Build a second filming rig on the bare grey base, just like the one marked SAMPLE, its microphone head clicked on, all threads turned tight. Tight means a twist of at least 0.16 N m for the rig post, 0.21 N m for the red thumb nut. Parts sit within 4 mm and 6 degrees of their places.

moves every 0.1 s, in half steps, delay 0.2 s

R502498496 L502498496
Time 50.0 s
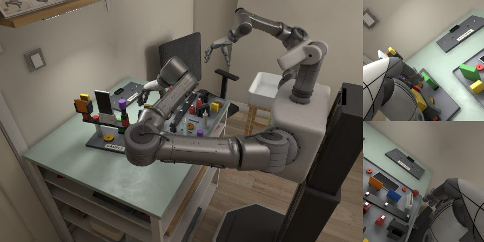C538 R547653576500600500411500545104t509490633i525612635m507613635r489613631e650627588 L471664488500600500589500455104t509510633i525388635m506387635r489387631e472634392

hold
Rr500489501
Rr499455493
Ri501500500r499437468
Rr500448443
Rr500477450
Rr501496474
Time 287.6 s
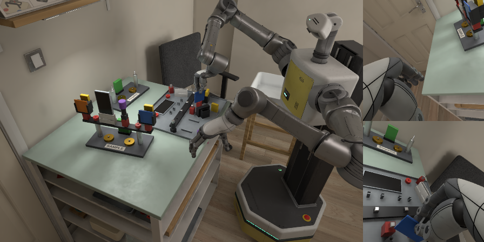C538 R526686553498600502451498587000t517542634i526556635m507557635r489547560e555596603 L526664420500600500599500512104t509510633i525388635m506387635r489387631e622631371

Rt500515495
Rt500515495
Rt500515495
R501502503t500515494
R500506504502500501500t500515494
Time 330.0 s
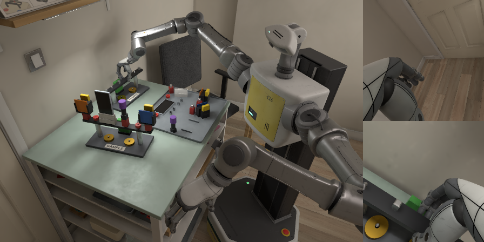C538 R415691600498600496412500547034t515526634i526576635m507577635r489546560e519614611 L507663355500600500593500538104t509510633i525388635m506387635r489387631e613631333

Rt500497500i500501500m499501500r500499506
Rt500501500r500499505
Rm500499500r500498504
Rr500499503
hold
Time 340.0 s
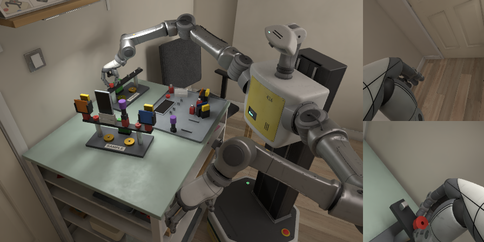C538 R401686573498600498400498506019t516533634i525568635m506568635r489546560e507615602 L507663355500600500593500538104t509510633i525388635m506387635r489387631e613631333

R503500499501500498500t502534485i498483494m500484492r500500501
R500504500502500496500t503542479i497479492m499479490
R501506498503520495500t502535484i497482493m499482492
R502502496502558496500t501529489i497485495m500485494r500500499
R501498498501586498500t500525491i498488496m501488495
R501498498503602499500t499520493i498490497m500490496
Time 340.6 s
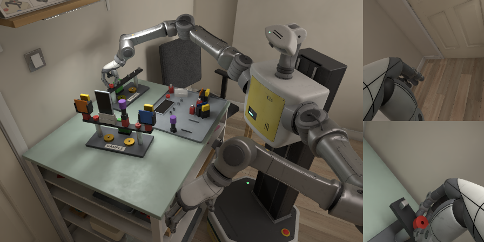C538 R401687573500600499401500517018t516534634i526568635m506568635r489546561e504613598 L507663355500600500593500538104t509510633i525388635m506387635r489387631e613631333

R501500498503612499500t498515495i498493498m500492497
R503500499503614499500t498511497i499495499m500494498
R503498499503614499500t498507498i500496499m500496499
R502500501503614499500t500503500i500499500m500499500
R503500499503604499500t500501500i500501500m499500500
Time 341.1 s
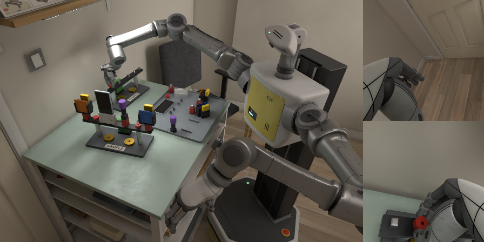C538 R401687573500600499457501590020t516532634i526568635m507569635r489546560e490611576 L507664355500600500593500538104t509510633i525388635m506387635r489387631e613631333

R504498497503562499500t500501500m500501500
R505498498501510498500i500501500
R505498503500452500500t500500499i500501499m500501499
R505498503500410500500t500497499i499503499m500503499
R504496500500392500500t499494499i499505500m500505500r500499504
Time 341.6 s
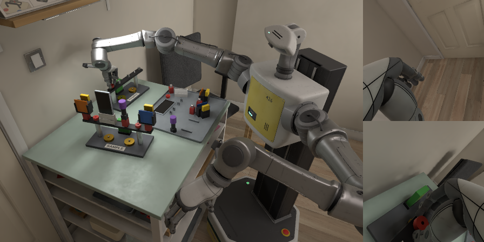C538 R400687573500600500507500600023t515531634i526570635m507571636r489546560e484616567 L507664355500600500593500538104t509510633i525388635m506387635r489387631e613631333

R503496499499386502500t499495500r500497506
R503498499499386502500t500498501r500498508
R502498501497388501500t500502501i500499501m500498500r500499508e556508585
R502498501497396501500t501505500i500496500m500495500
R504498502497402501500t501506500i500495500m500495500
